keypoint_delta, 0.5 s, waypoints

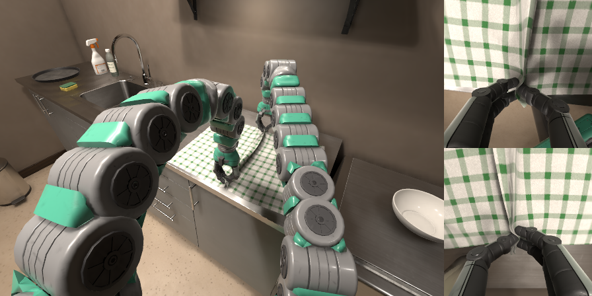R 212 554 849, 0 100 2, -86 -1 50, 0, tips 0 -8 144, 12 3 146, -12 4 145. L 15 555 509, 0 100 0, 86 0 -50, 0, tips 0 10 145, 12 -6 147, -12 -4 146. Camera 593, 0 63 78, 100 0 0

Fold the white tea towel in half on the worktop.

R500496500505500496497500501t500536472i500470480m500472481 L499496501500500498500500498t500462471i500532479m500530479
